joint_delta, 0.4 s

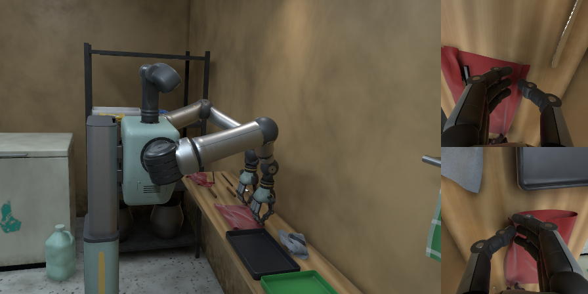R joints 109 -1 -124 82 -59 27 -7, 533 22 36, -7 -1 -100, -100 -1 7, 0, tips 0 -6 143, 23 5 145, 0 10 147, -23 5 145. L joints 109 35 -125 94 -67 17 -33, 552 244 36, -5 -1 -100, 100 1 -5, 8, tips 0 14 145, 23 -12 146, 0 -12 147, -23 -12 147. Torso joints 711. Base. Camera -110 -1334 691, 30 93 -23, 95 -29 6

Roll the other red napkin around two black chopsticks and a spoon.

Rt500505498i500500500m500494498r500501500 L497496501496503497501510t500506500i500494500m500494500r500494500 B500500500
